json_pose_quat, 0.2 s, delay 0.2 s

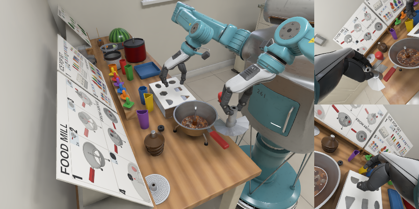R 451 -258 963, 0 -1 -100, 91 -41 0, 48, tips 15 15 125, 24 78 126, 6 78 126. L 433 52 1032, 0 0 -100, -97 25 0, 13, tips 16 -33 125, 24 -61 125, 6 -61 126. Base. Camera 799 338 1404, -31 -71 -63, -89 45 -8
{"right": {"position": [0.451, -0.258, 0.963], "rotation": [0.004, 0.840, 0.543, -0.002], "gripper": 0.048, "thumb": [0.015, 0.015, 0.125], "index": [0.024, 0.078, 0.126], "middle": [0.006, 0.078, 0.126]}, "left": {"position": [0.433, 0.052, 1.032], "rotation": [0.000, -0.613, 0.790, 0.001], "gripper": 0.013, "thumb": [0.016, -0.033, 0.125], "index": [0.024, -0.061, 0.125], "middle": [0.006, -0.061, 0.126]}, "base": [0.000, 0.000, 0.000]}

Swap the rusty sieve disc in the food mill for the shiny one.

{"right": {"position": [0.440, -0.142, 0.959], "rotation": [0.000, 0.799, 0.602, -0.002], "thumb": [0.015, 0.016, 0.124], "index": [0.023, 0.078, 0.126], "middle": [0.007, 0.078, 0.126]}, "left": {"position": [0.433, 0.052, 1.033], "rotation": [0.000, -0.613, 0.790, 0.000], "gripper": 0.000, "thumb": [0.019, -0.053, 0.117], "index": [0.022, -0.051, 0.121], "middle": [0.006, -0.050, 0.121]}}
